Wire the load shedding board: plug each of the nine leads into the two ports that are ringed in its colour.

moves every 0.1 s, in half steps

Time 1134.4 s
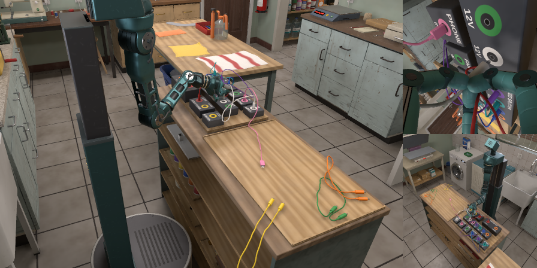C532 R530683625552563557414538536000t500490637i505503634m491505638e450673546

R500514504
R502508511
R503506514
R501506513
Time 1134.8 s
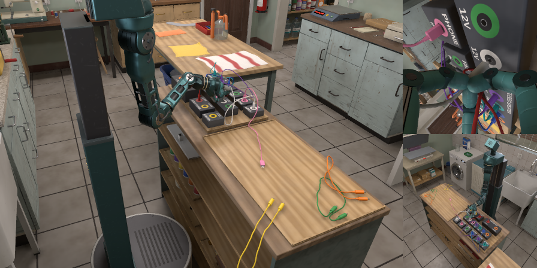C532 R530685627552563558415538536000t500490637i505503634m491505638e450673547

R500506511
R500508504
R501510498
R500516496t500512491i491495492m516491486
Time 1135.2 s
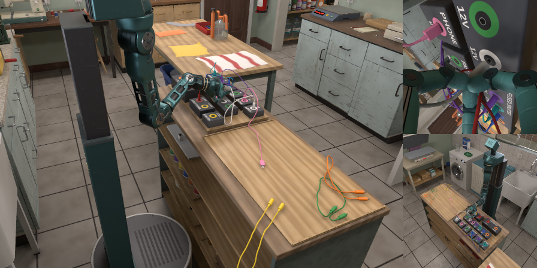C532 R531686628552563558415538536000t500490637i505503634m492505638e450672547

R499524497t500514489i489494490m518490484
R501528498499500502500t500515489i488493489m519489482
R501532498
R500532500
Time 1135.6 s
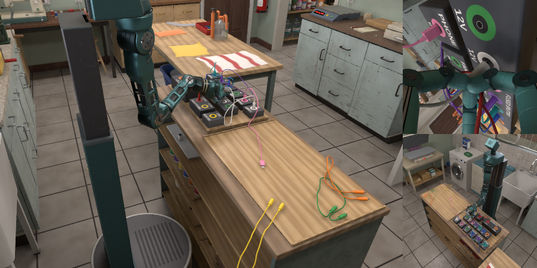C532 R530687627552562559415538536000t500490637i505503634m491505638e450673547

R500530500
Rm519489483
R501520503
R501512503
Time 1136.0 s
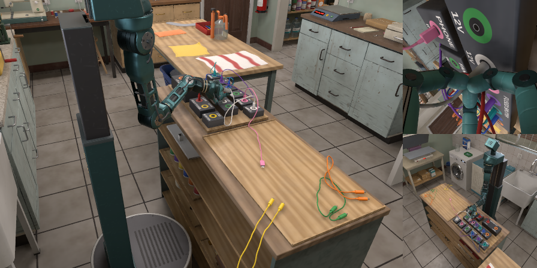C532 R530687627552562559415538536000t500490637i505503634m491505638e450673546

R501502503
R501500503
hold
hold
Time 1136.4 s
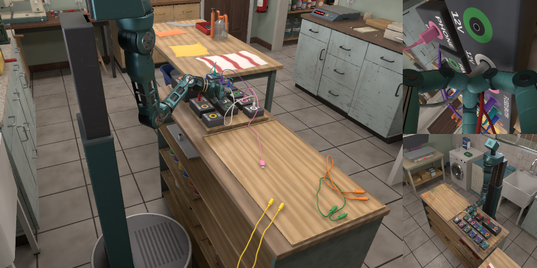C532 R530687627552563558414537536000t500490637i505503634m491505638e450673547

Rt500512490i490494491m517490485
R501498503t500504495i499499497m507496492
R501496503t500493499i509505501m495503497
R499494502t500489500i513507503m491505499
R500490500t500488501m490506500
